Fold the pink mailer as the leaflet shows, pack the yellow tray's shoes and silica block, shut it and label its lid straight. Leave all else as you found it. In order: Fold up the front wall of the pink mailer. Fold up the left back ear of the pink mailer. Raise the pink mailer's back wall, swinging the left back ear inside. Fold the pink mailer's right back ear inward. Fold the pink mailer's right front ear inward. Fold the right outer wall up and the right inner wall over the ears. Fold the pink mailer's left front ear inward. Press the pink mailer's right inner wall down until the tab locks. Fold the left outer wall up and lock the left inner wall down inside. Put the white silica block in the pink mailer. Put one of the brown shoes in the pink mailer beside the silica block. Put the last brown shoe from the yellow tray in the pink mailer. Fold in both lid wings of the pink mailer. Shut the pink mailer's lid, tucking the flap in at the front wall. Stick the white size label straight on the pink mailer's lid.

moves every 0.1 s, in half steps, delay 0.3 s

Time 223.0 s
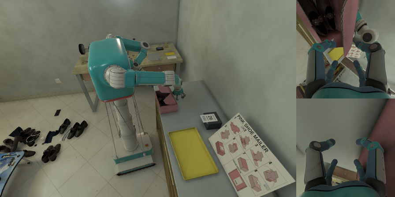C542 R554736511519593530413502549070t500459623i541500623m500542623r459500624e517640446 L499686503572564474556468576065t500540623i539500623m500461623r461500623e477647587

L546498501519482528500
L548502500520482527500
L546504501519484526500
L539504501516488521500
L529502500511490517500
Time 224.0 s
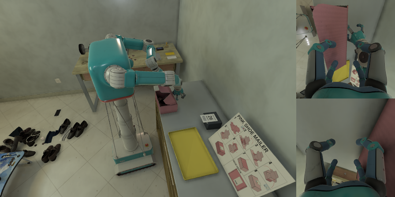C542 R554736511519593530413502549070t500459623i541500623m500542623r459500624e517640446 L516686503543590508550469581065t500540623i539500623m500461623r461500623e486637571

R488496496500506500500 L513528506498504508500
R491498497500504500500 L499538503498502508500
L479542497499500506500
L470542494501500504500
L468544495499500503500
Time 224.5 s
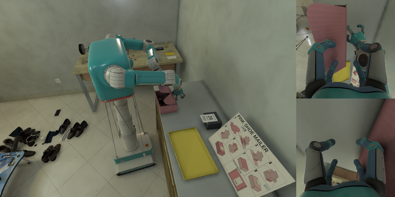C542 R553736510520593530414502551070t500459623i541500623m500542623r459500624e518638446 L518690504540591507553471580065t500540623i539500623m500461623r461500623e485639572

L473544496
L479544497i501500501
L492542498501500497500
L503540501501500494500
L508534502502500489500i501500501
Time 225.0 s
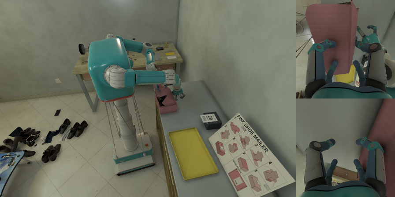C542 R553736510520593530414502552069t500459623i541500623m500541623r459500624e518638446 L510704503537593506553473580065t500540623i538500622m500461623r461500623e483646571

Rm500502500 L509528503502500484500
Rm500502499 L512528504501500487500
L512530504502502492500
L504532502503500486500
Rm500503500 L493530500503500479500i498500500
